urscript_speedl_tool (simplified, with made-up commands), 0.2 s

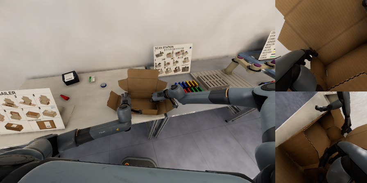R 143 620 427, 2 94 35, -100 0 6, 3, tips 17 30 108, 25 55 108, 6 45 62, -14 43 56. L -70 609 380, -2 97 24, 11 25 -96, 96, tips 17 35 108, 32 -128 108, 6 -131 108, -20 -129 106. Base. Head 4 50. Camera 665, 0 76 65, 100 0 0

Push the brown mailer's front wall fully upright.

right: speedl(in_tool([0.000, 0.000, 0.000, 0.00, 0.00, 0.00]), a=5)
right: rq_move(219)
right: set_thumb([0.000, -0.011, 0.001])
right: set_index([0.001, 0.025, 0.005])
right: set_middle([0.000, -0.002, 0.044])
right: set_ring([0.000, -0.001, 0.022])
left: speedl(in_tool([0.000, 0.000, 0.000, 0.00, 0.00, 0.00]), a=5)
left: rq_move(1)
left: set_thumb([0.000, 0.000, 0.000])
left: set_index([0.000, 0.000, 0.000])
left: set_middle([0.000, 0.000, 0.000])
left: set_ring([0.000, 0.000, 0.000])
set_base([0.000, 0.000, 0.00])
set_head([0.00, 0.00])
